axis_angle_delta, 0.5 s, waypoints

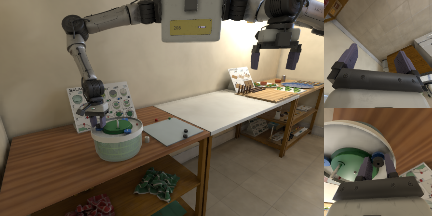R 361 -411 163, 0 0 -100, 6 -100 0, 33. L 445 270 445, 0 0 -100, 0 100 0, 94. Base. Camera 1057 28 498, -93 -17 -32, -18 98 -1

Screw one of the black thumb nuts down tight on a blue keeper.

right position: 0.0 0.0 0.0; rotation: 0.00 0.00 1.00 10.1; gripper: 0.0
left position: 0.0 0.0 0.0
base: 0.0 0.0 0.0
